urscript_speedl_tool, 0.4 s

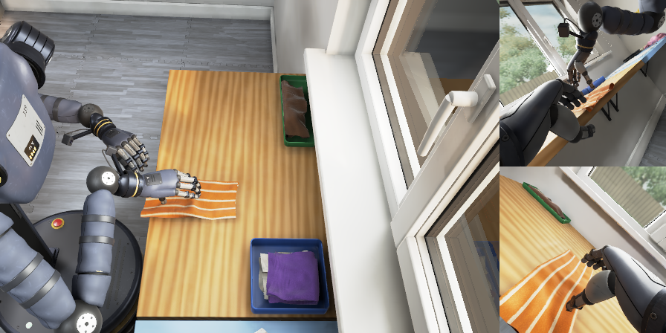R -134 1024 658, 36 93 11, 88 -38 28, 81, tips 15 -1 126, 21 95 126, 4 95 125, -12 96 122, -28 96 107. L -276 1074 764, 55 64 -53, -46 76 45, 45, tips 15 -17 124, 21 -77 125, 4 -77 125, -13 -77 122, -27 -79 109. Base. Camera 1846, 4 80 59, 100 -5 0

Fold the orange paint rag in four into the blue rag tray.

speedl(in_tool([-0.018, -0.032, -0.023, -0.41, 0.19, -0.36]), a=5) # right
rq_move(61) # right
set_thumb([0.000, 0.014, -0.001]) # right
set_index([-0.001, -0.017, -0.001]) # right
set_middle([0.000, -0.014, 0.000]) # right
set_ring([0.000, -0.012, 0.000]) # right
set_little([0.000, -0.009, 0.003]) # right
speedl(in_tool([0.000, 0.000, 0.000, 0.00, 0.00, 0.00]), a=5) # left
rq_move(134) # left
set_thumb([0.000, 0.000, 0.000]) # left
set_index([0.000, 0.000, 0.000]) # left
set_middle([0.000, 0.000, 0.000]) # left
set_ring([0.000, 0.000, 0.000]) # left
set_little([0.000, 0.000, 0.000]) # left
set_base([0.000, 0.000, 0.000])
